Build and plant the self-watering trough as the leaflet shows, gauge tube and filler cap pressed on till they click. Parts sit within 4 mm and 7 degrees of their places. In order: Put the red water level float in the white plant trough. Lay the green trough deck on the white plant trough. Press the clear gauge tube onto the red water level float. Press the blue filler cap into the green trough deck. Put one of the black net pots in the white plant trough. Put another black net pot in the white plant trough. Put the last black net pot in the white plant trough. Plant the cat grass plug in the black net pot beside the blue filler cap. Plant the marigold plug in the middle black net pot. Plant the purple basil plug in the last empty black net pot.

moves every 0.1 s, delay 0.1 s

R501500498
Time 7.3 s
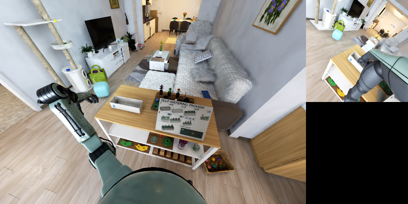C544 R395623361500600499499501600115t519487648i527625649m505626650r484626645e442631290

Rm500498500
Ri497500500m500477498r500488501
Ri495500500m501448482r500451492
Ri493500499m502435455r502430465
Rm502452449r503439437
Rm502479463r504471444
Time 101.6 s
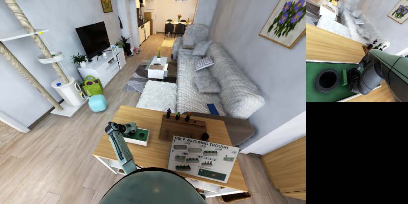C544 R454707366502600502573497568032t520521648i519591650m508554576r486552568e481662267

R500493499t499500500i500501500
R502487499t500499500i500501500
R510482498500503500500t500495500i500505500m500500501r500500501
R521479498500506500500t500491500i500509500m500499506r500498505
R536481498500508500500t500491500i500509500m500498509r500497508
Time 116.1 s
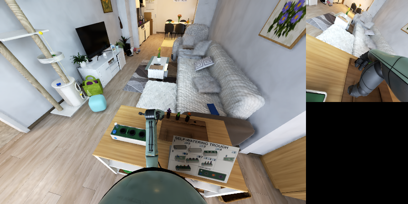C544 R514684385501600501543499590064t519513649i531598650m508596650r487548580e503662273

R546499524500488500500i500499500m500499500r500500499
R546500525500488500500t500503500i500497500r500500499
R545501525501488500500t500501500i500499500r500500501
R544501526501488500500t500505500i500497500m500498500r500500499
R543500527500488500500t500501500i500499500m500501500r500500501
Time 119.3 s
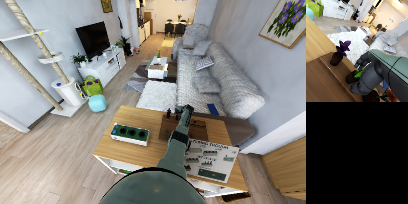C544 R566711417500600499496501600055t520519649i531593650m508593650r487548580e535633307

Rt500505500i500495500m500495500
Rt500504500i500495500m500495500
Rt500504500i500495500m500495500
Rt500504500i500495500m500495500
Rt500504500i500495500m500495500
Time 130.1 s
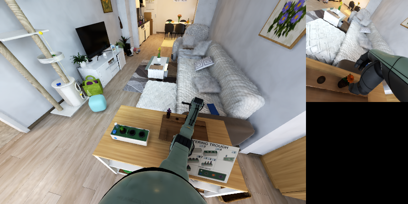C544 R591686412500600500547500588058t519517649i531595650m508595650r487548580e539635303

R498519498
R499526497
R499532497
R499533497
R499529497500500500500
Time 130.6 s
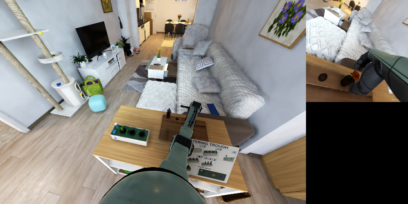C544 R590699412500600500547500589058t519517649i531595650m508595650r487548580e539635303

R498523496
R498515495
R498508495
R498503495
hold
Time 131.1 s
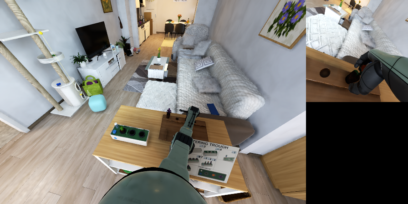C544 R590711411500600500546500589058t519517649i531595650m508595650r487548580e540633305

hold
hold
R499498496t500504500i500496500m500496500
Rt500505500i500494500m500495500
R499498496t500505500m500495500
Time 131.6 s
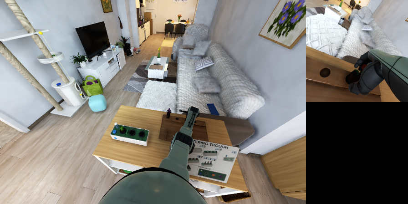C544 R590711412500600500546500589053t519520649i531592650m508592650r487548580e540632306

Rt500505500i500493500m500495500
Rt500504500i500493500m501495500
Rt500504500i500493500m501495500
Rt500505500i500493500m500495500
Rt500505500i500493500m500495500
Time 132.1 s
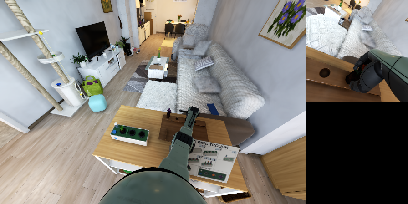C544 R590711412500600500546500589039t519526649i531583650m509585650r487548580e540632306

Rt500505500i500493500m500495500
Rt500500499i500498499m500495500
Rm500495500
Rt500506499i499495499m500499500
Rt501511499i499493499m500499499r500500498
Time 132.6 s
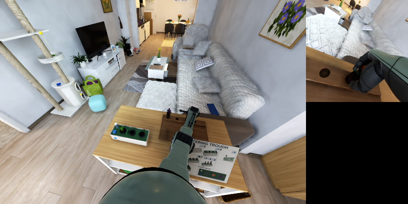C544 R590711412500600500546500589033t519527649i531578650m508579650r487548580e540632306

R498497495t501512499r500500496
R498492495t501510498m500498498
R498485496r500500496
R494479496i499493498m500497499r500500497
R489474496r500500497
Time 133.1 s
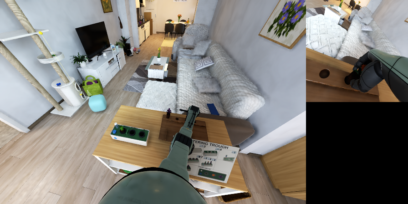C544 R590707411500600500547500589029t519530649i531577651m508580649r487549575e539634304

R482475496r500501497
R473476495t501509498m499496499r500501497
R465478494t501510498i499493498r500501497
R459479491r500501497
R454481488
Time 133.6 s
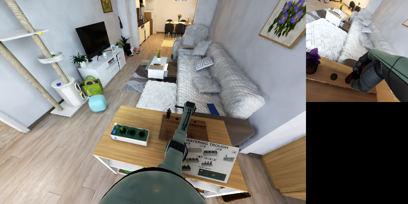C544 R576694409500600501547499588027t519531648i531576650m508578649r487550570e531643299

R450488484r500501498
R450494480
R450499478
R449500479
R449501479
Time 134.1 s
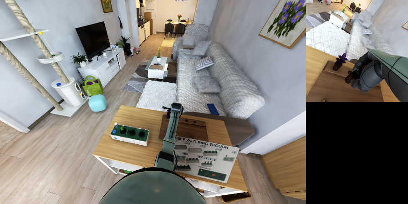C544 R549689400500600501547499588025t519532648i531575650m508578649r486551568e517654288

R449501480
R448501480
R448500481
R448500481
R448500482
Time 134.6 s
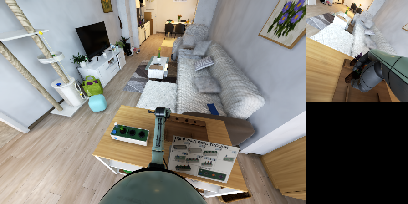C544 R519688388500600501547499588025t519533648i531575650m508578649r486551568e504662275

R448500483
R447500484
R446500487
R446498490
R447496492
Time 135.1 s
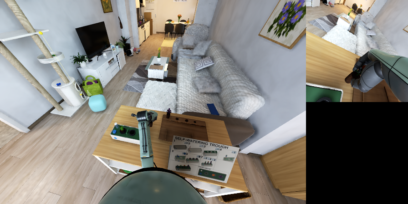C544 R492688381500600500547499588024t519533648i531575650m508578649r486551568e497663270

R448495491
R450496485
R452497478
R456500475t500508499i499494499m500497499r500501500
R462502477
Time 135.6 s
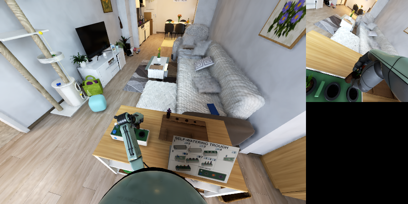C544 R465685373500600501547499588024t519533648i531575650m508577649r486551568e488663269

R473505483499499500500
R485507490t500509498i499493498m500496499
R494505495
hold
hold
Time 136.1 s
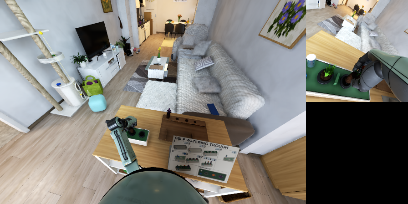C544 R454688367501600500546500589023t518533648i531574650m508577649r486552568e485663266

hold
R500501500499500501500
R499503501497500501500
R499508501497500500500
R500513501498500500500
R500520500
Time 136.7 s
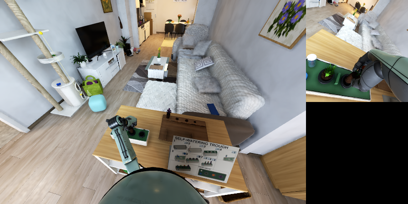C544 R454690367500600496546504589023t518533648i531574650m508577649r486552568e484663267

R500525498
R500524498
R500519499
R500514499
R500510498
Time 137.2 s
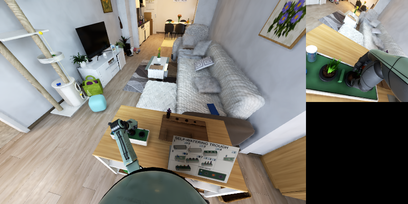C544 R454701368500600495546504589022t518533648i531574650m508576649r486552568e485664265

hold
Rt502509498
R500500499
hold
Rt501507499i500496499
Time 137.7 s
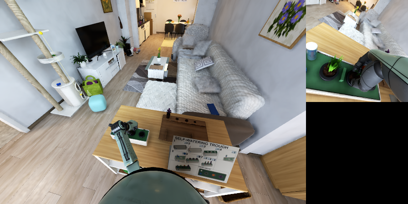C544 R454703367499600496546504589022t519534648i531574650m508576649r486552568e486664264

Rt500502500i500499500m500499500
R500501498t500499500i500501500m500501500
hold
R500500499t500499500i500501500m500501500
R500494499i500501500m500501500
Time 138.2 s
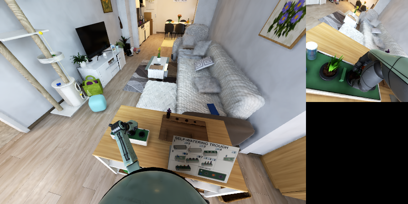C544 R454704367499600496546504589025t518532649i531575650m508577649r486552568e486664264

R500487499t500497500i500503500m500503500
R500475499t501494500i500508500m500507500r500499503
R500466498t501491500i500512500m500510501r500499506
R500463499t501490500i500514500m500512501r500499506
R501465500t500491500i500512500m500511500r500499507
